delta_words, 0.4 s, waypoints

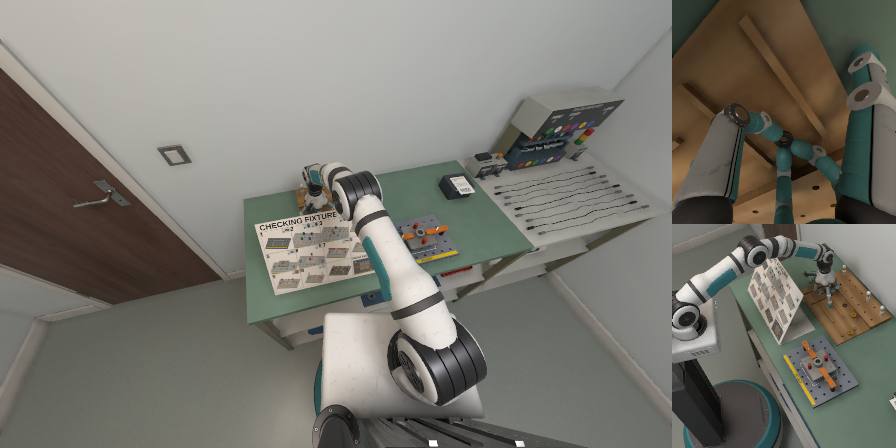R -87 852 679, 1 100 0, -25 0 97, 17, tips 0 -17 132, 102 -33 138, 10 13 132, -10 14 132, -106 -35 136. Base. Camera 860, 0 81 59, 100 0 0

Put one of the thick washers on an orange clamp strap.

R right 19 up 26 near 5 cw 1 tipleft 1 close 15t500503498i492503505m498498498r501497499l504501503 B500500500
